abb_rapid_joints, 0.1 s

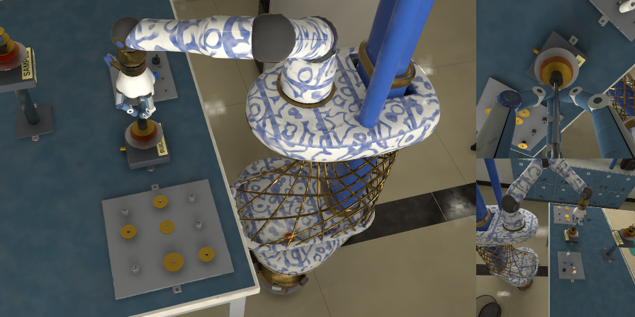R joints -53 50 -75 105 53 69 135, 510 17 959, 2 0 -100, -99 -10 -2, 9, tips 0 -13 146, 7 10 146, -12 3 146. Torso joints 532. Base. Camera 525 939 2028, -17 -55 -82, -97 25 3
MoveAbsJ [-53.3,49.9,-75.4,104.5,52.7,68.8,135.3], vmax, fine, tool0;
g_MoveTo 9.5;
Set_thumb [0.0,-13.3,146.4];
Set_index [6.9,10.5,145.5];
Set_middle [-12.0,3.3,145.8];
Set_torso [532.2];
Set_base [0.0,0.0,0.0];

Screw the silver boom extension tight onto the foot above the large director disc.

MoveAbsJ [-53.2,49.9,-75.2,104.5,52.6,68.8,135.0], vmax, fine, tool0;
g_MoveTo 16.8;
Set_thumb [0.0,-15.1,146.5];
Set_index [16.2,8.1,147.0];
Set_middle [-14.2,6.8,146.4];
Set_base [-0.1,0.0,0.0];
